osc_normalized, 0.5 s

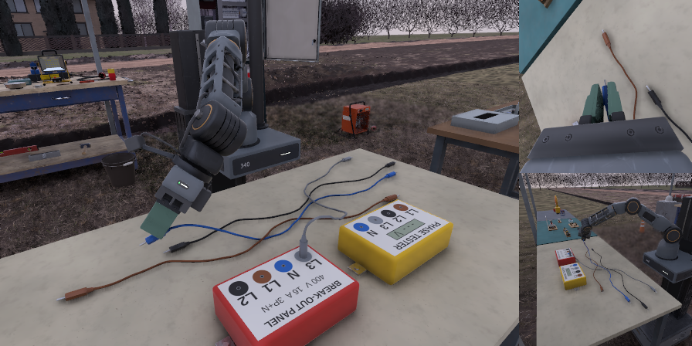R 543 -438 954, -2 -67 -75, -88 37 -30, 11. Base. Camera 995 -531 1231, -76 50 -40, 56 83 -3

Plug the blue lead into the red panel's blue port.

[0.155, 0.167, 0.197, 0.274, -0.346, -0.356, 1.00, 0.000, 0.000, 0.000]
